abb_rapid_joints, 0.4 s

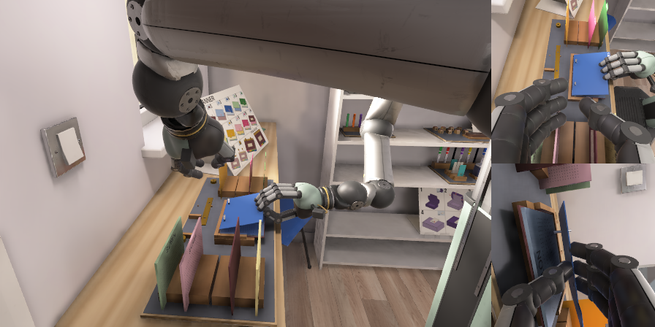R joints 6 20 -80 94 67 -6 21, 478 -7 71, 98 20 -5, 7 -6 100, 0, tips 0 -8 143, 23 5 146, 0 5 146, -23 5 146. L joints 71 48 -67 86 -71 24 129, 581 139 247, -1 -71 -70, -100 2 0, 12, tips 0 16 145, 23 -14 146, 0 -14 146, -23 -14 147. Torso joints 861. Base. Camera 473 642 455, 7 -92 -38, -100 -7 0
T_ROB_R: MoveAbsJ [6.2,20.5,-80.2,94.1,66.6,-6.0,21.5], vmax, fine, tool0;
T_ROB_R: g_MoveTo 0.0;
T_ROB_R: Set_thumb [0.0,-7.6,143.4];
T_ROB_R: Set_index [23.0,4.5,145.8];
T_ROB_R: Set_middle [0.0,4.8,146.0];
T_ROB_R: Set_ring [-23.0,5.2,145.9];
T_ROB_L: MoveAbsJ [71.5,47.7,-66.8,86.3,-71.1,23.7,128.7], vmax, fine, tool0;
T_ROB_L: g_MoveTo 12.5;
T_ROB_L: Set_thumb [0.0,15.9,145.0];
T_ROB_L: Set_index [23.0,-14.4,146.1];
T_ROB_L: Set_middle [0.0,-14.3,146.3];
T_ROB_L: Set_ring [-23.0,-14.1,146.5];
Set_torso [861.0];
Set_base [0.0,0.0,0.0];

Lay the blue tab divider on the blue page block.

T_ROB_R: MoveAbsJ [6.2,20.5,-80.1,94.1,66.5,-6.2,21.6], vmax, fine, tool0;
T_ROB_R: g_MoveTo 0.4;
T_ROB_R: Set_thumb [0.0,5.9,136.4];
T_ROB_R: Set_index [23.0,-3.5,142.4];
T_ROB_R: Set_middle [0.0,-4.2,142.0];
T_ROB_R: Set_ring [-23.0,-2.8,142.4];
T_ROB_L: MoveAbsJ [72.1,46.8,-67.9,84.1,-71.7,23.4,127.2], vmax, fine, tool0;
T_ROB_L: g_MoveTo 13.1;
T_ROB_L: Set_thumb [0.0,15.8,145.0];
T_ROB_L: Set_middle [0.0,-14.2,145.8];
T_ROB_L: Set_ring [-23.0,-14.0,145.8];
Set_base [0.0,0.1,0.0];
